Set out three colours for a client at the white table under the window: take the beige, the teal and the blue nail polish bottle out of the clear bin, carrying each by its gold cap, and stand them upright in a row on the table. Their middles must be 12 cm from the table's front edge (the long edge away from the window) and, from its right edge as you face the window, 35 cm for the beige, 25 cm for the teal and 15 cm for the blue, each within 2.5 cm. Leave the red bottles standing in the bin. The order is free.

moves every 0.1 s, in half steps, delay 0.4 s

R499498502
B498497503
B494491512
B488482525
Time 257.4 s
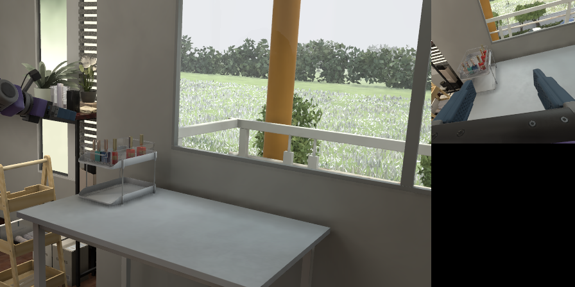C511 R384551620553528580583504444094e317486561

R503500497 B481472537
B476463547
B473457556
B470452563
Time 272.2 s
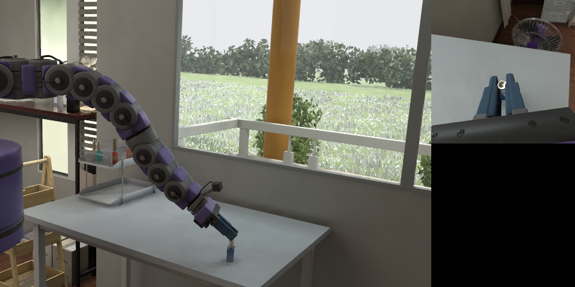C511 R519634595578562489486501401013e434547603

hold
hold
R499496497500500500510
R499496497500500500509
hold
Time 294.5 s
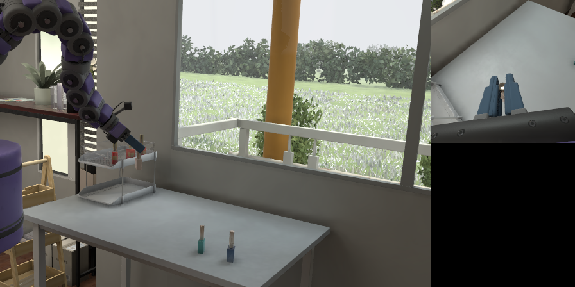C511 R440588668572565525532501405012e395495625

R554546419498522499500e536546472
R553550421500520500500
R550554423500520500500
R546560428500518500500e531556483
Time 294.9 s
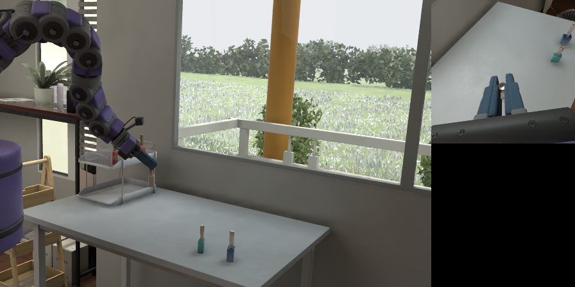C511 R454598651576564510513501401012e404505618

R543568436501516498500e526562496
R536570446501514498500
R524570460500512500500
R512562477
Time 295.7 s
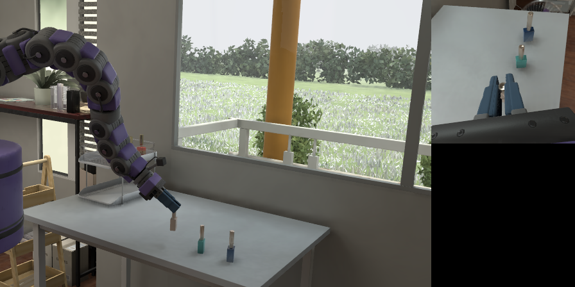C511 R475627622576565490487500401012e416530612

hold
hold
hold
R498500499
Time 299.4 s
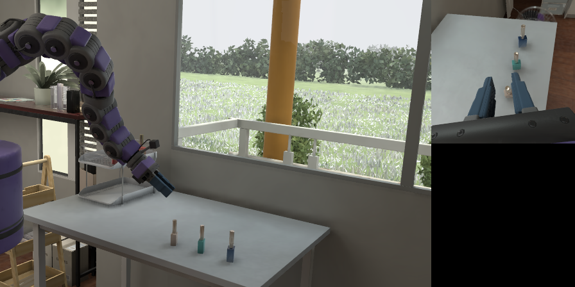C511 R469611622576565489485500401029e413517604

hold
hold
hold
hold
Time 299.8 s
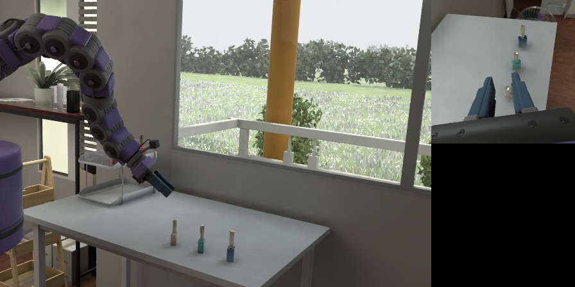C511 R469611622576565489485500401029e413517604

done
